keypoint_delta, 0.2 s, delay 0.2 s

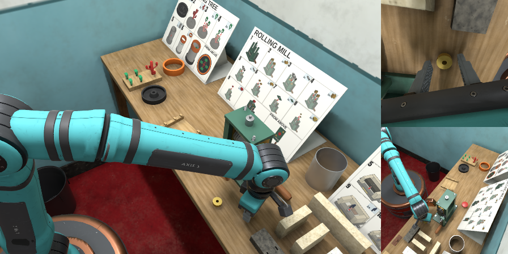R 174 773 388, 0 100 0, -63 0 -77, 46. Camera 800, 0 73 68, 100 0 0

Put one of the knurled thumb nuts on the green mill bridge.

R500511501
